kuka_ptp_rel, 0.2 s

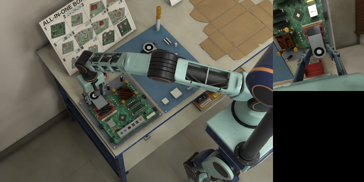R joints -49 67 -23 62 25 56 24, 536 391 63, 0 -1 -100, -1 100 -1, 63. Torso joints 430. Base. Camera -184 678 1521, 38 -27 -88, -61 -80 -2

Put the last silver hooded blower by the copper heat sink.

PTP_REL {A1 0.13, A2 -2.28, A3 -0.25, A4 1.17, A5 -0.55, A6 1.13, A7 -0.34}
